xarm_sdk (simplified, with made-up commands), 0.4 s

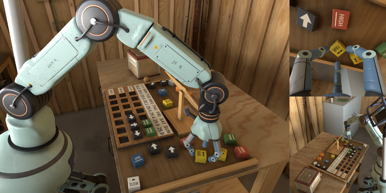R 501 -235 57, 0 1 -100, 98 -21 0, 51, tips 0 -34 146, 29 17 146, -29 17 147. Base. Camera 200 -645 586, 21 82 -53, 96 -27 -4
arm.set_servo_cartesian([500.6, -235.4, 56.7, 179.8, -0.3, 77.8])
arm.set_gripper_position(308)
arm.move_thumb(0.0, -33.7, 146.5)
arm.move_index(29.1, 16.9, 146.4)
arm.move_middle(-29.4, 16.7, 146.8)
base.move(0.0, 0.0, 0.0)

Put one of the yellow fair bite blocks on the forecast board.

arm.set_servo_cartesian([500.5, -235.4, 40.1, 179.8, -0.3, 77.8])
arm.set_gripper_position(246)
arm.move_thumb(0.0, -28.7, 146.5)
arm.move_index(25.1, 14.9, 146.4)
arm.move_middle(-24.4, 13.7, 146.8)
base.move(-0.2, 0.0, 0.0)
